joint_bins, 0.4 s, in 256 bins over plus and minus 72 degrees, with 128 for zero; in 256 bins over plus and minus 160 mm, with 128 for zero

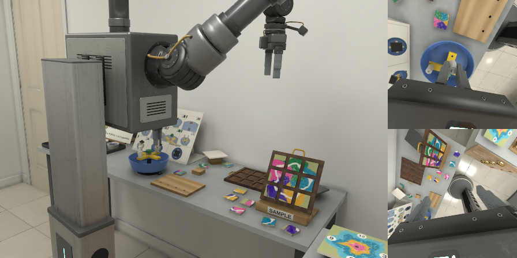R joints 154 43 -128 121 -78 43 -157, 402 -331 1338, 0 0 -100, -72 -70 0, 110. L joints 90 41 -116 116 -66 -12 -96, 434 284 964, 0 0 -100, -98 -19 0, 18. Torso joints 878. Base. Camera -545 -888 1415, 70 67 -24, 69 -72 2

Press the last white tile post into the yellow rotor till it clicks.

128 128 128 128 128 128 128 255 125 128 127 125 130 126 126 0 128 128 128 128
